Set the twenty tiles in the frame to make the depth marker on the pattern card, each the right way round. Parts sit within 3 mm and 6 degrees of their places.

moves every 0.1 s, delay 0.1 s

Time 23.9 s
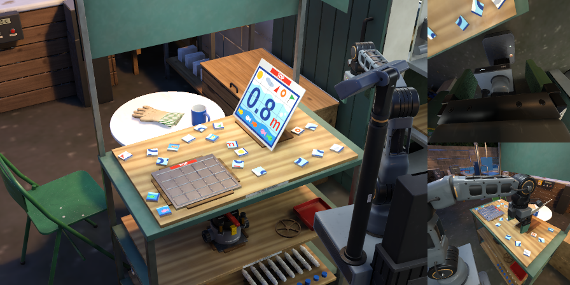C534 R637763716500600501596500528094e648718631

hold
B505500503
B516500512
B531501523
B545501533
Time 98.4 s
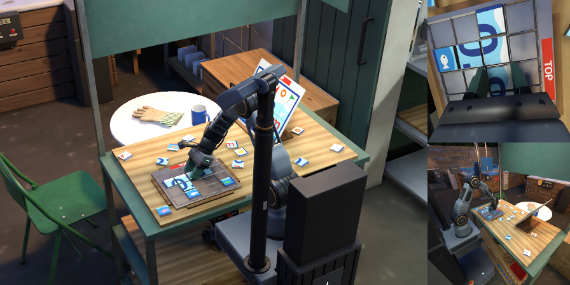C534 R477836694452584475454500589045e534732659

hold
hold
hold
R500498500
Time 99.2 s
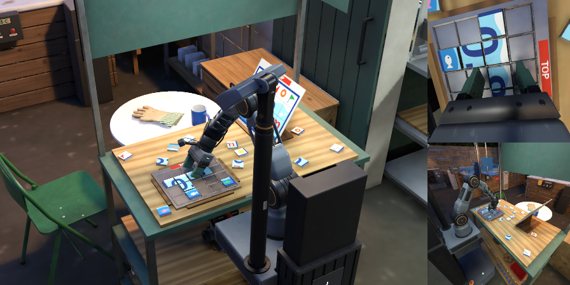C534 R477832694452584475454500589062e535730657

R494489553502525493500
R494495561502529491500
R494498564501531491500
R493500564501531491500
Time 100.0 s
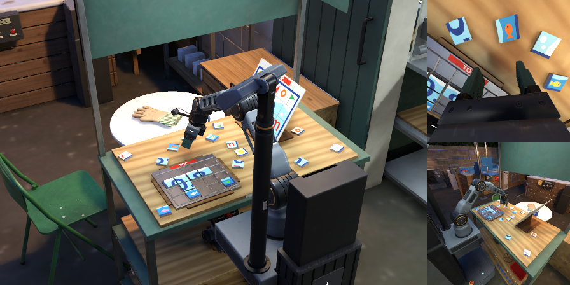C534 R472827740467594509528501596062e529743670

R497506540498520495500
R496507535498518496500
R497508531498515496500
R498509526498513496500
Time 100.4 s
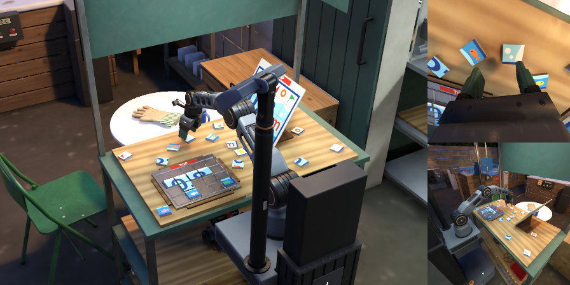C534 R471829757479597514556501583062e524758680

R499512518499509498500
R498513512500506499500
R499508506
R499503502500501500500
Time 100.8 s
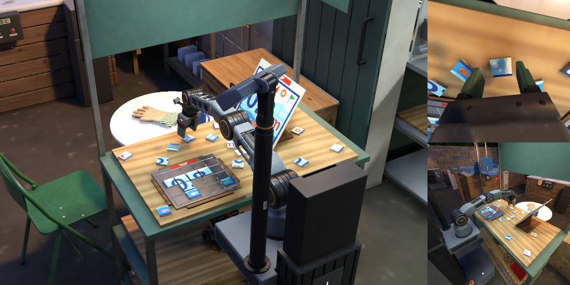C534 R470834765484598514568500574062e521774686

hold
hold
R501510500500501500500
R502518500500503500500
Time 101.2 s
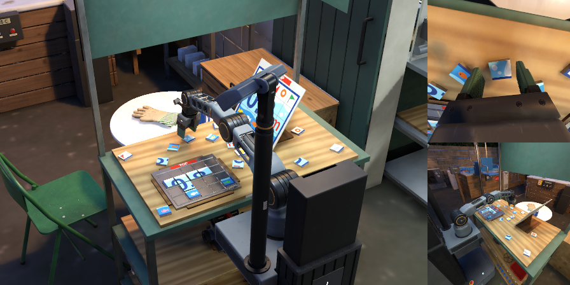C534 R470835766485598514568500573062e521776686

R501517501
R501510501
hold
hold
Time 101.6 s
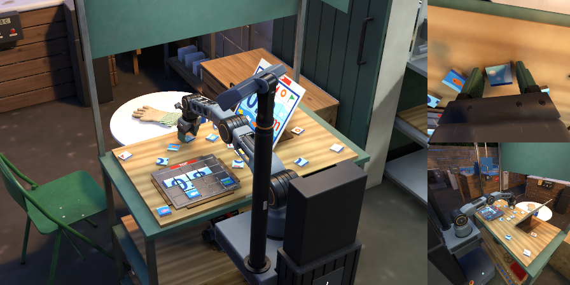C534 R470841766485598514570500571062e521778687

R500500500
hold
R499500500
R500500500
R500500499500500500474
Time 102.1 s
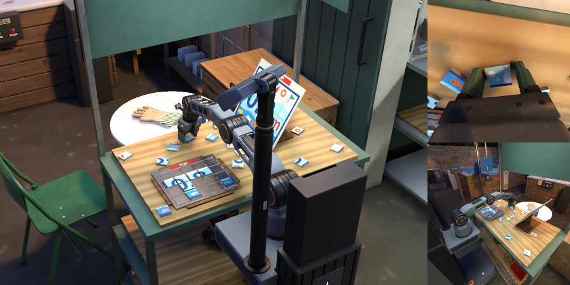C534 R470841766485598515570500571062e521778687

hold
R500499500
R499500500
hold
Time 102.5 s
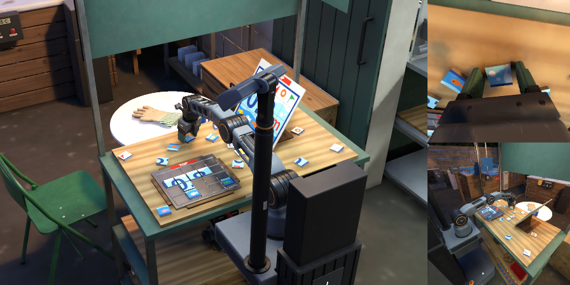C534 R471841766485598515570500571060e521777687

R500500500
hold
hold
R500493500
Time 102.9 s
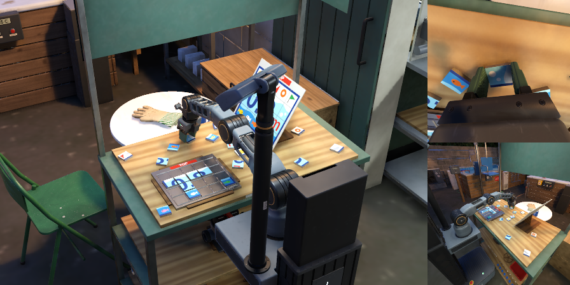C534 R470841766485598515570500571045e521778687

R500480500
R502472497500498500500
R505476491500494500500
R508484484500491500500
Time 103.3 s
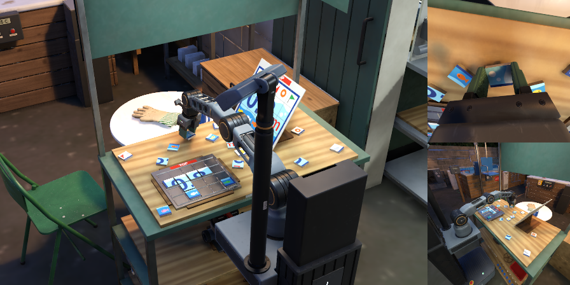C534 R471834766485598515569500572045e521774686

R510489478500488500500
R513491473500484500500
R515493470500482500500
R517494467499480499500
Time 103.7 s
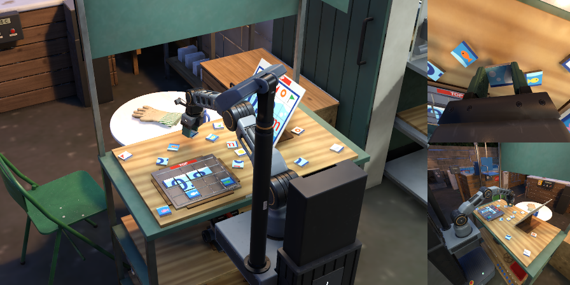C534 R475829757482598512556500583045e525758680

R519495463499478499500
R521497459499475500500
R523498454499473500500
R524499452499471500500
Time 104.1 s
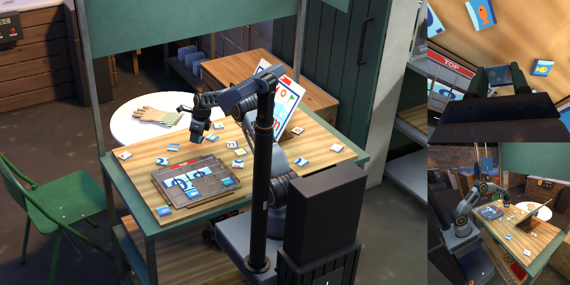C534 R482827742480598506527500596045e531743672

R525501450499470500500
R525504449499469500500
R526506448499469500500
R523510455500473500500
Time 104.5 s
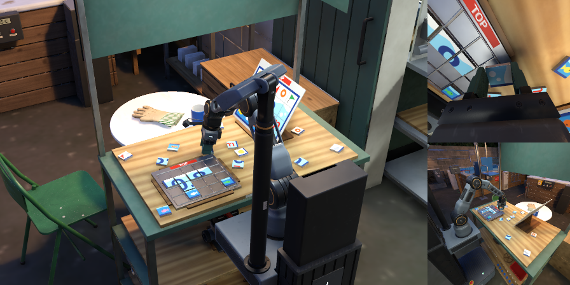C534 R493828721479598497484500599045e537732661

R517515466500480499500
R510514480499487499500
R504507492
hold
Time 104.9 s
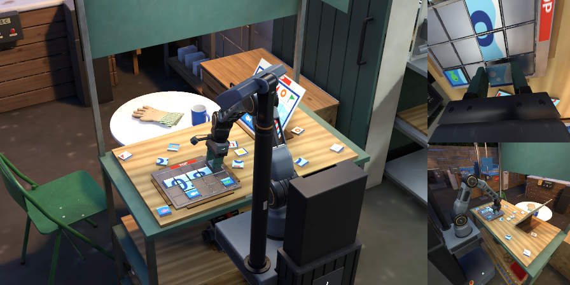C534 R500833706482598491454500589045e540727655

R500500500
hold
R500503501
R500509502
R500512502
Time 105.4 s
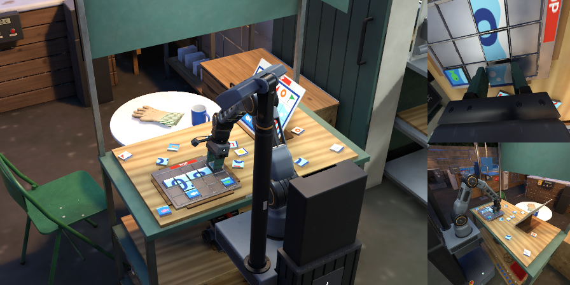C534 R501834706482598490454500589045e540728656

R500510501
R500506500
hold
R500501500
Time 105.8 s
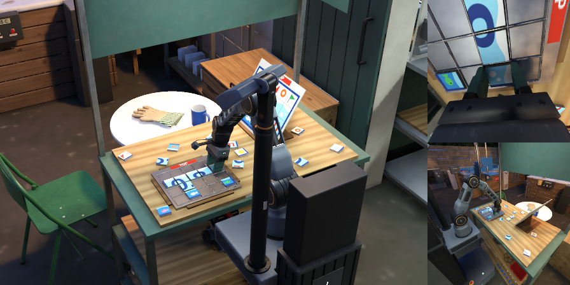C534 R501838706482598490454500589045e539729658

hold
hold
R500500500500500500517
hold
hold
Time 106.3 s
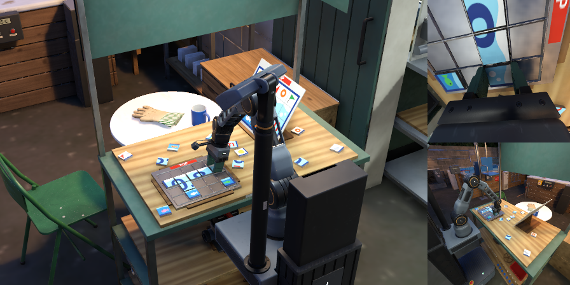C534 R501838706482598490454500589046e539729658

hold
hold
hold
R501495500
R501485500
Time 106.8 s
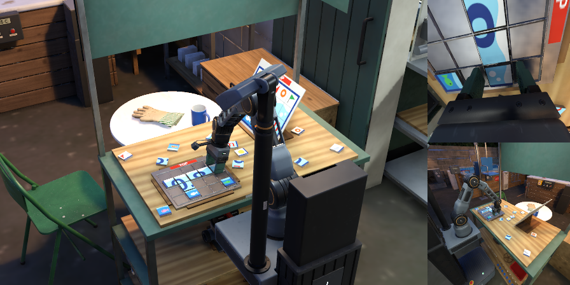C534 R501838706482598490454500589062e539729658

R501479509501496498500
R501478526504490495500
R503483542505483492500
R505488552507479491500
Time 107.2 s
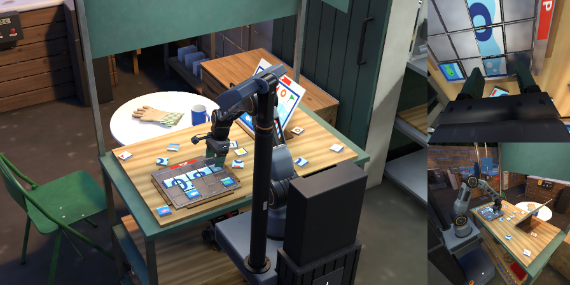C534 R501830711485599492448500585062e540728657

R505493557509477490500
R504496558510476491500
R503497559511476492500
R503498559512476492500
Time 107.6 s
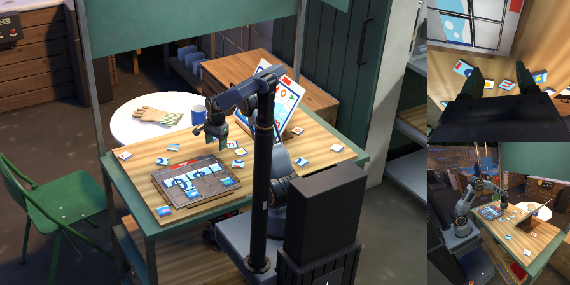C534 R503827737502600503420500561062e536739669

R503500560513476493500
R502501560513476495500
R502502560513476496500
R502504560514476497500
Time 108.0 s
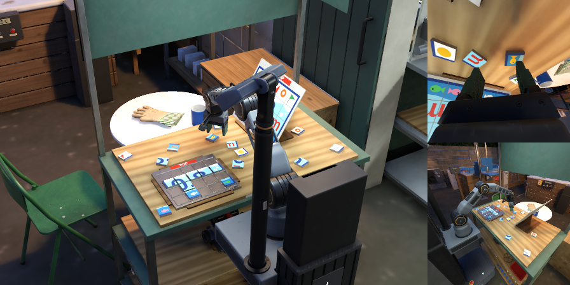C534 R504826759507598519406500534062e534747677

R500506559514476499500
R499508558514476500500
R500512550513479500500
R501516537510485501500
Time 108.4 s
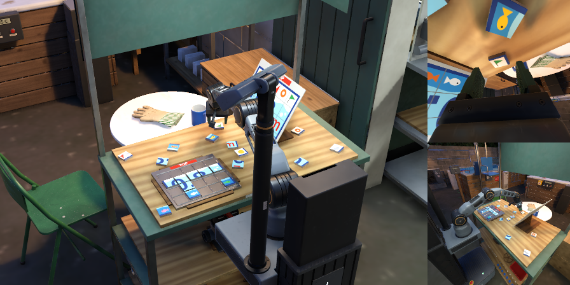C534 R504829786498591540400500496062e535766689

R500514522506491501500
hold
hold
hold
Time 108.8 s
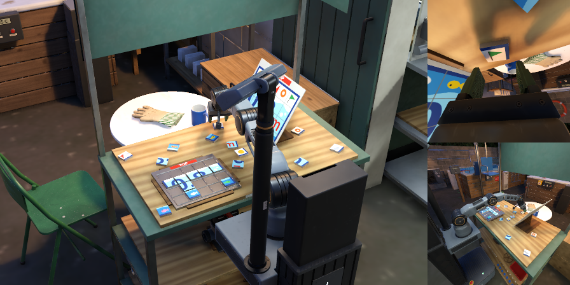C534 R505833794493589546401500485062e535772692

hold
hold
R499510501
R499519501
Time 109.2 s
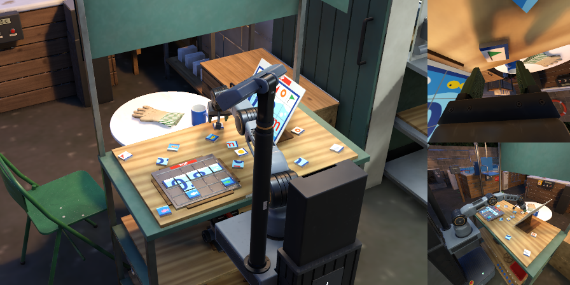C534 R504833794493588547401500485062e535772692

R499519501500499500500
R501510501
R501503500
hold
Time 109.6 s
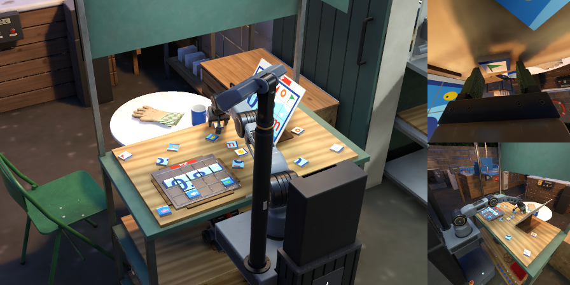C534 R504840794493588546401500484062e535776693

hold
R500500500
R500500500500500500474
hold
hold
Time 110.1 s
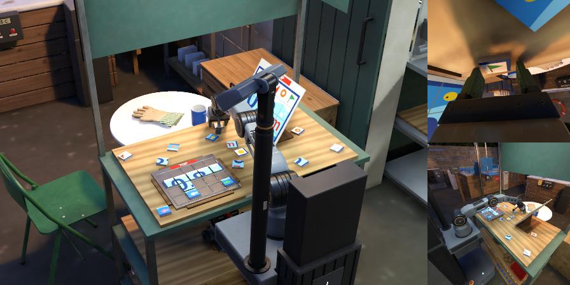C534 R504840794493588547401500484061e535775693

hold
hold
hold
R500498500
R500487500
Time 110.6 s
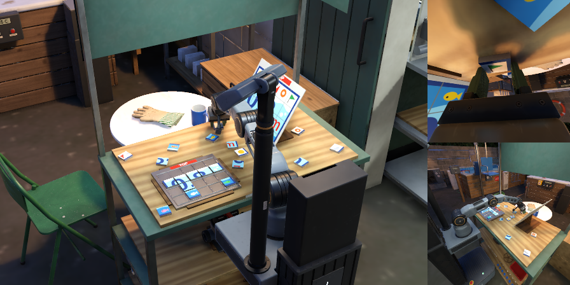C534 R504840794493588547401500484045e535775693

R500474498500502500500
R501472488500513500500
R500478477500526500500
R499484468500535500500
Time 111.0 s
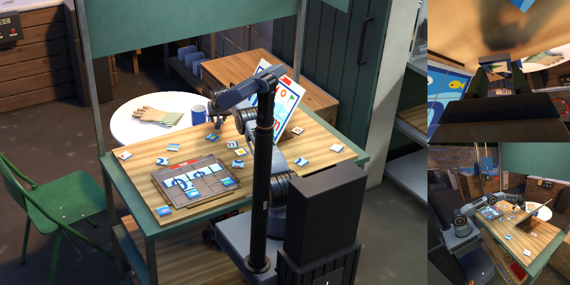C534 R505832792496588547400500491045e535769691

R499489463500539499500
R500493461500541499500
R500495460500542499500
R500497460500543500500
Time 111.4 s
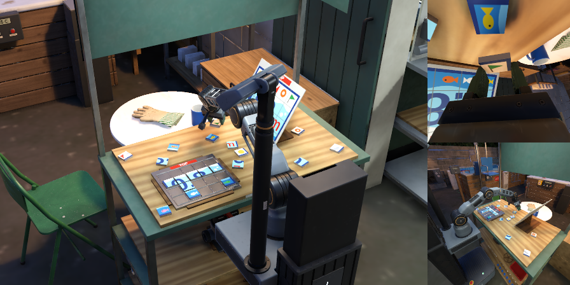C534 R504827778520588543410500543045e530758683

R499497460500543500500
R499498459499542500500
R498499459499542499500
R497501458499542499500
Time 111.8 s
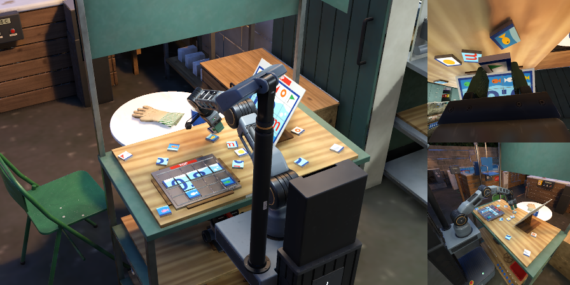C534 R504825761540588524451499587045e525756679

R496501458499542500500
R496501458500542500500
R496502458500542500500
R494503458499542500500
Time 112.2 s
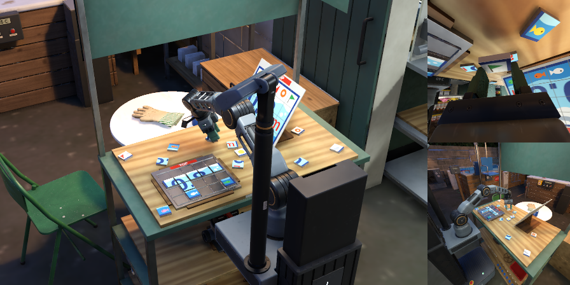C534 R503826744546588496509499600045e523755678

R494504458499542500500
R494505459499542500500
R494507460499541500500
R494511467499534500500
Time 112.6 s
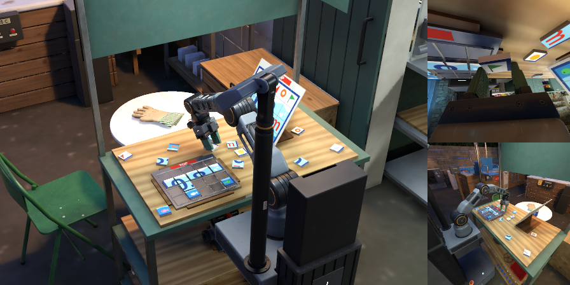C534 R500827726536588471564499577045e525750675

R495515475500526500500
R497511487500515500500
hold
R500500500
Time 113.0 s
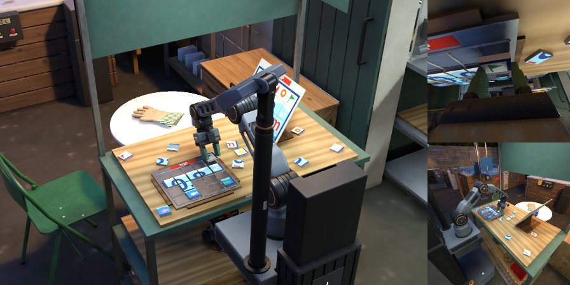C534 R499832716523588459588499547045e527747673

hold
R500501500
R500506499
R500512498
R500512499
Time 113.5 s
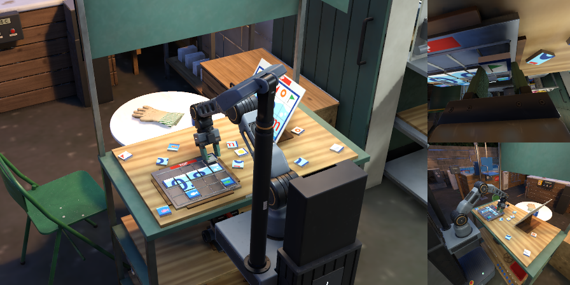C534 R499833715522588459589500547045e527747673

R500508500
R500504500500500501500
hold
hold
